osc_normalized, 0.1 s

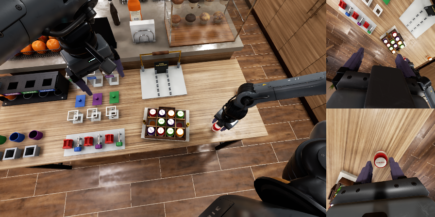R 221 -424 832, 0 0 -100, -100 -7 0, 49. L 508 -50 1244, 0 0 -100, 0 -100 0, 94. Base. Camera 207 -36 1605, 32 -24 -91, -60 -80 0

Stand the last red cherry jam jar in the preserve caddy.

[0.002, -0.001, -0.031, 0.000, 0.000, 0.000, -0.04, 0.000, 0.000, 0.000, 0.000, 0.000, 0.000, -1.00, 0.000, 0.000, 0.000]
